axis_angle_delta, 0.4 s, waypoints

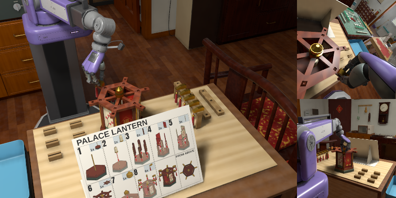R 614 119 1023, -14 14 -98, 51 -84 -19, 9, tips 16 36 124, 23 60 122, 4 59 121, -9 31 78, -18 32 70. Base. Camera 1679 -77 1803, -72 28 -64, 37 93 -1

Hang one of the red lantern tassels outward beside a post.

position: 0.0 0.0 -0.3; gripper: 0.0; thumb: 0.1 1.9 -0.7; index: -0.2 -0.9 -0.3; middle: 0.0 -0.7 -0.3; ring: 0.0 0.0 -0.1; little: 0.0 0.0 0.0
base: 0.0 0.0 0.0
